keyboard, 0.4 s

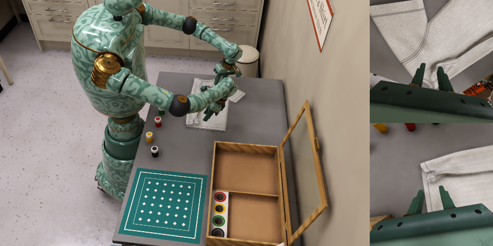R 92 1195 1199, -42 91 4, 11 0 99, 38. L 173 1197 1453, -29 96 2, -86 -25 -44, 30. Base. Camera 1261, -1 72 69, 100 1 0

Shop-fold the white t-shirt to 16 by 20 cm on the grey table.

R> d4 r1 s1 l1 L> a4 r2 w1 q3 l2
